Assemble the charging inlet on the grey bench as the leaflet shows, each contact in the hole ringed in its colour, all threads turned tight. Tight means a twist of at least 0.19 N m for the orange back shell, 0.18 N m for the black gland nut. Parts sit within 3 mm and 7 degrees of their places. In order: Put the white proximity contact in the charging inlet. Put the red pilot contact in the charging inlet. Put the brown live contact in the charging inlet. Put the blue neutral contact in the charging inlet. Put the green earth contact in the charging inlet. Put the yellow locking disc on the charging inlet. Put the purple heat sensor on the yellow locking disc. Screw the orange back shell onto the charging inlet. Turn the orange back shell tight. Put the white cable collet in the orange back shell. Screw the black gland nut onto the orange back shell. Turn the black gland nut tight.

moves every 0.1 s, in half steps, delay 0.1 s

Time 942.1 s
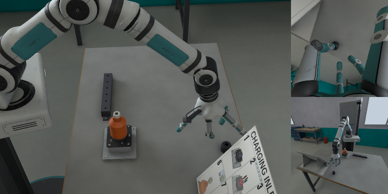C543 R556731454517598500528495596053t500465646i612464630m520528646r480528646l387464629e460613457

R549530495498480520500
R536526495500484515500
R522520497501490508500
R508510499
R500502500
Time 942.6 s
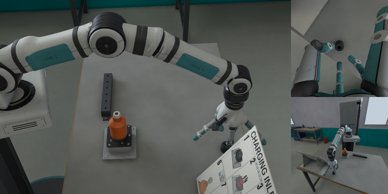C543 R567739453501600500512500599053t500465646i612464630m520528646r480528646l387464629e473637456

R497498499500500500500
hold
hold
R498500501
R498508501
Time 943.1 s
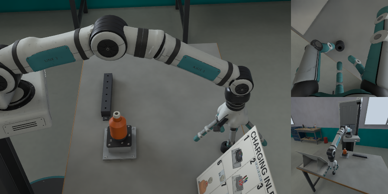C543 R568740453500600500511500599053t500465646i612464630m520528646r480528646l387464629e473638456

R498520501
R498534501
R498542501
R498542501499500498500
R498536501
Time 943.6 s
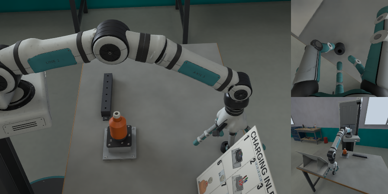C543 R568747453500600500511500599053t500465646i612464630m520528646r480528646l387464629e475643456

R497526499
R497518499
R497508499
hold
hold
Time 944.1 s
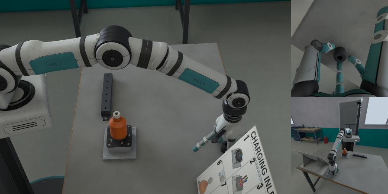C543 R568754453500600500511500599053t500465646i612464630m520528646r480528646l387464629e476647456

hold
hold
hold
R496496501
hold
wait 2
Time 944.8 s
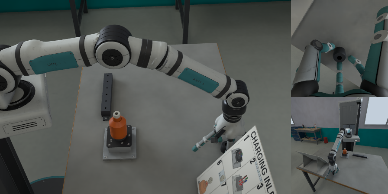C543 R568754453500600500511500599053t500465646i612464630m520528646r480528646l387464629e475646456

Rt500503500m498497500r502497500
Rt500505500m497496500r503496500
hold
Rt500505500m497496500r503496500
Rt500505500m497496500r503496500
Rt500505500m497496500r503496500
Rt500505500m497496500r503496500
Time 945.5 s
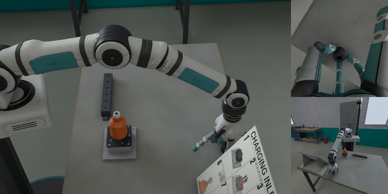C543 R568754453500600500511500599040t500473646i612464630m516523647r484523647l387464629e475646456

R498496501t500500501m499498500r503496500
R498488501t500504498m498497498r502497498l501500501
R494474500500498500500t500512494i495501504m494492495r506492495l504501504
R481454500500492500500t500519490i494502505m490487492r509488492l506502505
R463440503500486500500t500519490i494502505m490487492r510487492l506502505
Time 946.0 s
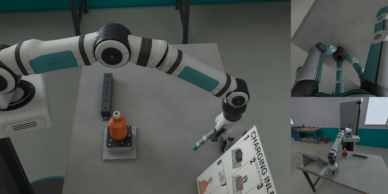C543 R567751453500600500510500599034t500475647i612464630m515520646r486520646l388464630e475644457

R437434507500476500500i494502505m490486492r510486492l506502505
R416436508500466500500t500518490i494502505l506502505
R404438509500462500500i494502504l506502504
R401442511501460502500i494502504l506502504
R401444511501458502500i494502504l507502504
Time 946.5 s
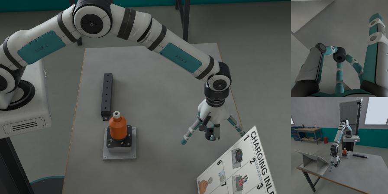C543 R550735455501600500486500599032t500476646i602467638m515520646r486520646l398467638e463617457

R400446509501458502500i493502504l507502504
R396446510499458503500i493502504l507502504
R396448510499458503500l507502504
R394454509501456502500i496501502
R394458509501456502500
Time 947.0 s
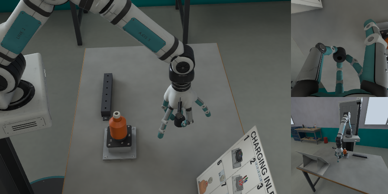C543 R525722457501600500452501588032t500476646i593470643m515520646r486520646l406470643e442595459

R392460509501454502500
R392462511501454502500i498501501
R390466510499452503500
R388470510499452503500
R394476511501454502500
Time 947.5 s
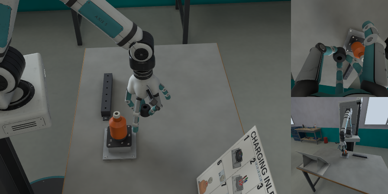C543 R493711460501600500417501556032t500476646i590471645m515520646r486520646l410471645e415581460

R406484509501460502500
R432502505501470502500
R461518502501482502500
R485522500
R497516499
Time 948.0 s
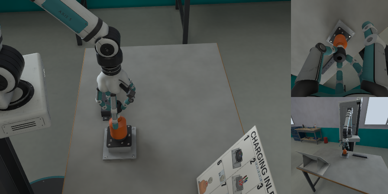C543 R471709462501600500404501527032t500477646i589471645m515520646r486520646l410471645e396578460

R499508498
R499502498
hold
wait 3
R501500497
hold
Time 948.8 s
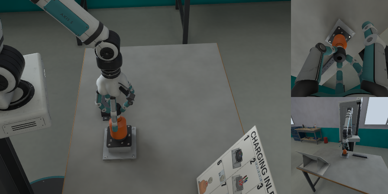C543 R471712462500600500404500526032t500477646i589471645m515520646r486520646l410471645e398578460

hold
hold
R499500498
R499506498
R499508498
R499510498
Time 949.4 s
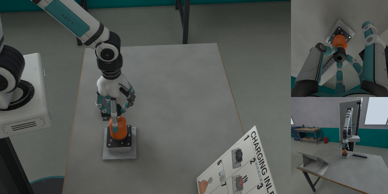C543 R471713462500600500404500527032t500477646i589471645m515520646r486520646l410471645e399578460

R499510498
R499510498
R499508498
R499508498
R499508498
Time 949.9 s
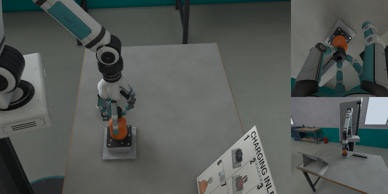C543 R472715462500600500404500527032t500477646i589471645m515520646r486520646l410471645e402578460

R500510500
R498510501
R499510498
R499506498
hold
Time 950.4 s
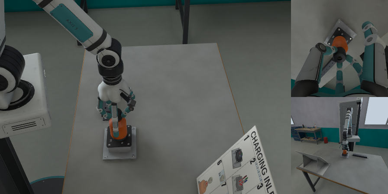C543 R471718462500600500404500527032t500477646i589471645m515520646r486520646l410471645e404579460

hold
R499504498502542499500
R499504498502586499500
R499502498500604500500m489487492r509485491
R499504498500604500500
R500504500500604500500
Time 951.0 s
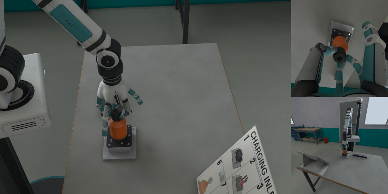C543 R471718462501600501428500570032t500477646i589471645m515520646r486520646l410471645e404579460

R500502500500606500500
R499502498500606500500
R499504498500606500500
R502504499500606500500
R502502499500604500500
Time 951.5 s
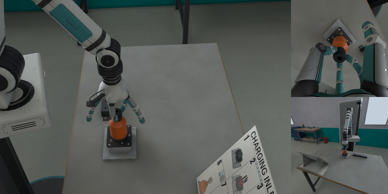C543 R471718462501600500508500600032t500477646i589471645m515520646r486520646l410471645e404579460

R501502497500604500500
R501504497500606500500
R499504498500606500500
R499502498500604500500
R501504497500604500500
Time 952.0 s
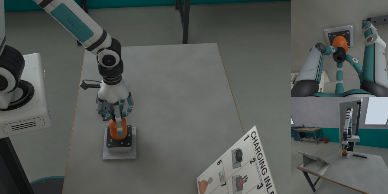C543 R471718462500600499587500549032t500476646i589471645m515520646r486520646l410471645e405579460

R501504497500606500500
R499502498500606500500
R499504498500604500500
R499504498499604498500
R499502498499606498500
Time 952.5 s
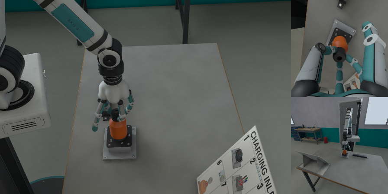C543 R471718462499600499589500455032t500476646i589471645m514520646r486519646l410471645e405579460

R499504498500606500500
R501504497500606500500
R499502498500604500500
R499504498500604500500
R499504498500606500500
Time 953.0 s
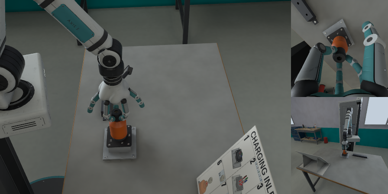C543 R471718462499600500503500400032t500476646i589471645m514520646r486519646l410471645e405579460

R499502498500606500500
R499504498500606500500t500516492m491488494r509487493
R499504498500606500500t500508496m496495497r504494497
R499504498500604500500t500499500m500499500r500499500
R499504498500578500500m500501500r499500500
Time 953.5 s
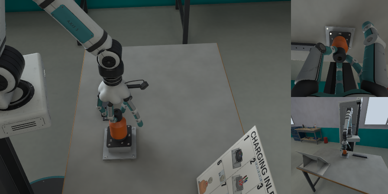C543 R471719462500600501425500434032t500476646i589471645m514520646r485520646l410471645e405579460

R500502500500536500500t500499500r499500500
R500502500500484500500m500501500r500501500
R499500498500434500500t500498500m501501500r499501500
R499500498500420500500t500497499m502502499r499502499
R499500498500440500500
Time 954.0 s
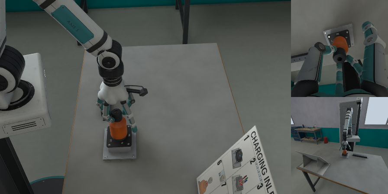C543 R471719462500600501408500460037t500474646i589471645m515522646r484521647l410471645e406579460

R499498498500460500500t500499500i506498497m501501500r499501500l495498497
R499498498500466500500t500499501i513496492r499501501l487496492
R499498498500466500500t500499501i518494489l485495491
R499500498500466500500i514495490m501500501l485495490
R499500498500452500500i510496492r500501500l489497491
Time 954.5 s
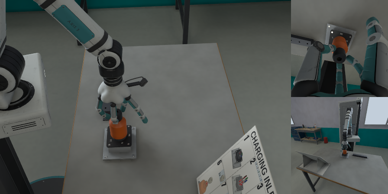C543 R471719462499600500441500419042t500471646i601467639m517524646r482523647l400467639e406579460

R500500500500424500500i504499497m501501500l493498494
R500498500502402499500i507498494
R497498499502396499500i504499496l496499496
R497500499500394500500
R499500498500394500500t500499500i502499498l497499497
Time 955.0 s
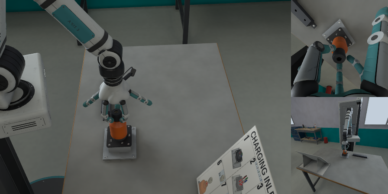C543 R472719462499600500510500401044t500471646i612464630m518524646r482524647l390464632e406579460

R499500498500394500500
R499498498500394500500
R499498498500394500500i501500499
R499498498500394500500
R497500499500394500500
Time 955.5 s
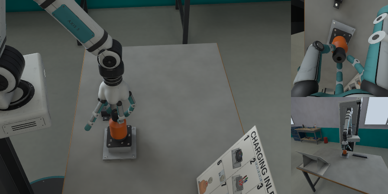C543 R472719462500600499584500446045t500470646i613463629m518525646r482524647l389464631e406579460

R498500501500394500500
R500500500500394500500
R499498498500394500500
R499498498500396500500
R499500498500398500500
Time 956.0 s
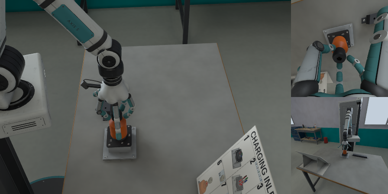C543 R472719462500600499586500551045t500470646i612464629m518525646r482524647l389464631e405579460

R499500498500400500500
R499498498500400500500
R499498498500398500500t500502500m499499500r501498500l498499498
R499500498500398500500t500504500m497497500r503496500
R497500499499410498500t500504500
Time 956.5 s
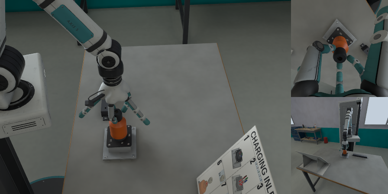C543 R472719462501600500517500599044t500470646i612464629m518525646r482524647l389464631e405579460

R497498499499448498500t500504500m497496500r503496500l499500499
R499498498500482500500t500504500m498496500r503496500
Rt500504500m500499500r500500499
Rt500504498m498496498r503496498
R499500498500502500500t500510494i496501504m493491494r507490494l501500501
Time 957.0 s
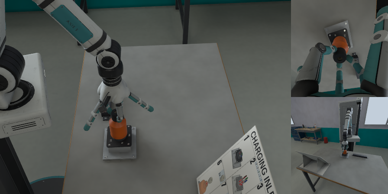C543 R472719462501600500465500594036t500475647i612464629m515522647r485521647l389464631e405579460

Rt500517490i494502505m490485491r511485491l504501504
Ri494502505r511485491l507502506
R499498498500510500500i494502505m490486492l507502506
R499498498500546500500i494502505l506502505
R499498498500582500500i494502505l505502504
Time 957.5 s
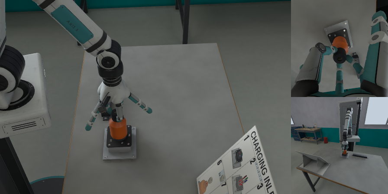C543 R472719462501600500466500594033t500477645i607465635m515520646r486520646l394465635e405579460

R499498498500598500500i494502504
R499498498500600500500
R500498500500602500500
R500498500500602500500i496501502m489487492r509486492
R499498498500602500500t500517491i495501503l501500500
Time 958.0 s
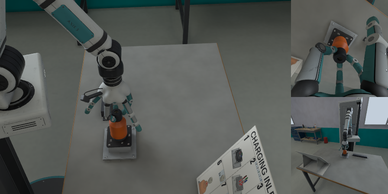C543 R472719462500600499552501585032t500476646i598468641m515520646r487519646l400468640e406579460

R499498498499604498500
R500498500499606498500i496501502m489488492
R500498500500606500500i498501501l504501502
R500498500502606499500l506502503
R500498500502606499500i498501501l506502503
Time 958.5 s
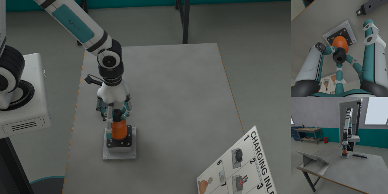C543 R471720462500600498600500504032t500476646i592470644m514520646r486519646l402468640e406579460

R499498498500606500500l505502503
R501498497500606500500l505502502
R502498499499606498500
R502498499499606498500
R501498497500606500500
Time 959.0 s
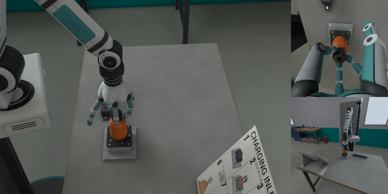C543 R471720462499600499558500418032t500476646i591470645m514520646r485519646l411471645e406579460

R501498497500606500500
R502498499499606498500
R499498498499606498500
R499498498500606500500
R501498497500606500500t500515492i499500500m493489494r510489493
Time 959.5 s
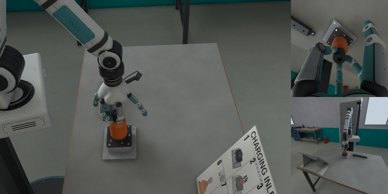C543 R471720462499600500463500407032t500476646i591470645m514520646r485519646l411471645e406579460

R501498497499606498500t500506497m497495497r504495497
R499498498499604498500t500499500i501500500m500501500r499500500
R499500498500572500500i501500500
Rt500499500m500501500r499500500
R499500498500472500500t500499500
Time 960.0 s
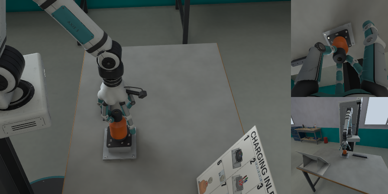C543 R471720462500600501405500468036t500475646i591470645m515522646r484521647l411471645e406579460

R499498498500424500500t500498500i503499499m501502500r499502500l497499499
R499498498500400500500t500497500m502502500r499503500
R499500498500394500500t500499500m501501500r499503499
R500500500500394500500t500499500i506498496m501500500l492497496
R500498500500394500500t500499500i510497493m501500500r500501500l487496492
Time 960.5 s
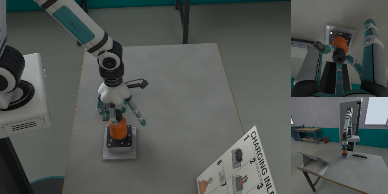C543 R472720462499600500433500426041t500472646i594469644m516524646r483523647l409471644e406579460

R497498499500394500500i510497493l486495491
R497498499502394499500i509497493l488496491
R499500498502394499500i509497493m501501500l491497493
R499500498500394500500t500499501i508497493l494498495
R499500498498394501500
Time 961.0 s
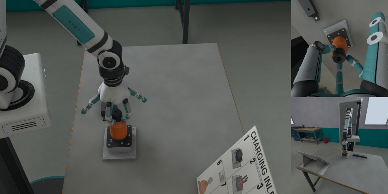C543 R472720462500600500536500407043t500471646i607465635m517524646r482524647l391465633e406579460

R499498498500394500500i503499497l499500498
R499498498501394502500
R497498499500396500500l499500499
R498500501500394500500l498499498
R500500500500394500500l498499498
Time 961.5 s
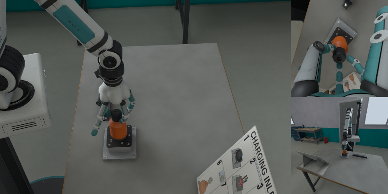C543 R472720462500600499598500479044t500470647i612463629m517525646r482524647l391465632e406579460

R499500498500394500500l496499496
R499498498500394500500
R499498498500396500500
R499498498500398500500
R497500499500400500500
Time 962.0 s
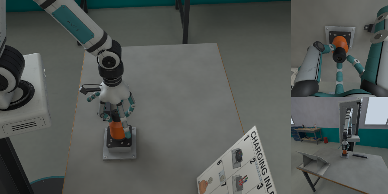C543 R472720462501600499571500571044t500470647i612463629m517525646r482524647l390465632e406579460

R497500499500400500500
R499500498500398500500t500504500m499498500r502497500l498499498
R499498498500398500500t500506500m498496500r503496500
R499498498500420500500t500506500r503496500
R499498498500460500500t500506500m497496500r503496500
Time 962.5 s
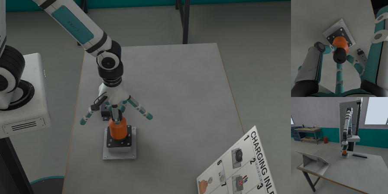C543 R472720462501600500483500598039t500473647i612463629m517523646r484522647l390464631e406579460

Rt500502499m499500500r501499499l498499498
Rt500508496i498501502m496495497r505494497l499500499
Rt500515492i494502505m493489494r508489493l502501502
Rt500520489m490485491r511485491l505502505
Rt500519489i494502505r511486491l507502506
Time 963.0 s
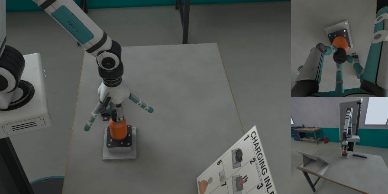C543 R472720462501600500466500594034t500477647i611464631m515521646r485520647l390465632e406579460

R498498501500520500500i494502505l507502505
R498498501500558500500i494502505l506501504
R498498501500588500500i494502504l504501503
R498498501500600500500i494502504m489487492l506502504
R500498500500602500500i493502504l505502503
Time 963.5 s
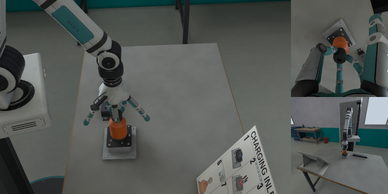C543 R472720462501600500503500600033t500477646i601467638m516520646r486520646l399467639e406579460

R500498500500602500500t500519490i493502504l502501501
R500498500500602500500i494502503l502501501
R500498500499604498500i495502503l503501502
R500498500499606498500i496502502r510486492l504501502
R500498500500606500500
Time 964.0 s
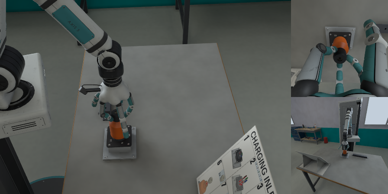C543 R471720462500600499584501555033t500477646i592470644m515520646r486520646l404469642e406579460

R502498499502606499500
R502498499500606500500i499500500l502501501
R502498499500608500500
R502498499499606498500
R502498499499606498500l502501501
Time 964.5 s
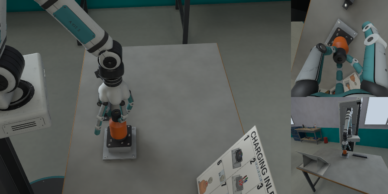C543 R471720462499600499591501459033t500477646i589471645m515520646r485520646l408470644e407579460

R502498499499606498500
R501498497500606500500
R501498497502606499500
R501500497499606498500
R501500497499606498500
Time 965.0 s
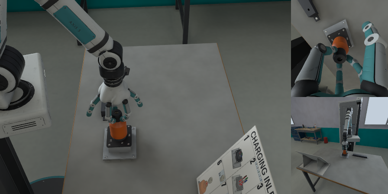C543 R471720462499600500515500401033t500477646i589471645m515520646r485520646l410471645e407579460

R501498497500606500500
R501498497500606500500
R501500497499606498500t500513493m493491495r508490494l501500500
R499500496499606498500t500504499m498497499r503497499
R499498496500596500500t500499500m501500500r500501500l499500500
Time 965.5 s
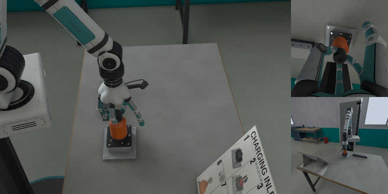C543 R471720462500600501425500434033t500477646i589471645m514521646r485520646l410471645e407579460

R499500498500558500500l499500500
R499500498500510500500t500500499m500501499r500500499
R499500498500456500500t500499499m500501499r499500499
R499500498500416500500t500497500m502503500r498502500
R499498498500398500500t500496500r498503500
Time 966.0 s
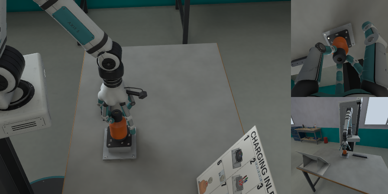C543 R472720462500600501408500461037t500475646i589471645m516522646r484522646l410471645e407579460

R499498498500394500500t500498500m501502500
R499498498500394500500t500498500i511496494r500501500l489496494
R497500499500394500500i516495491m500500501l487495492
R498500501500394500500l488496492
R500500500500394500500i512496491l489496491
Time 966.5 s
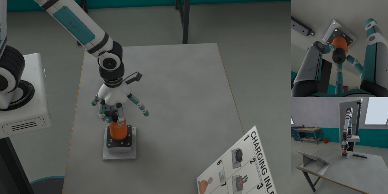C543 R471720462499600500482500402044t500471646i598468640m517524646r482524646l400468640e407579460

R499498498500394500500i509497492l489496490
R499498498500394500500i507497494
R499498498500394500500l494498494
R499500498500394500500i502499498l496499496
R499500498501394502500
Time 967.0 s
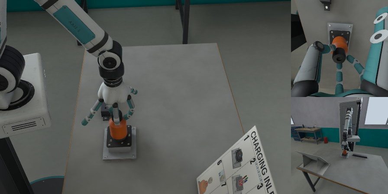C543 R472720462500600499573500432044t500470646i612463630m518524647r482524646l392465633e407579460

R497500499501394502500
R499498498500396500500
R499498498500396500500i501500500
R498498501500394500500
R498500501500394500500l496499496
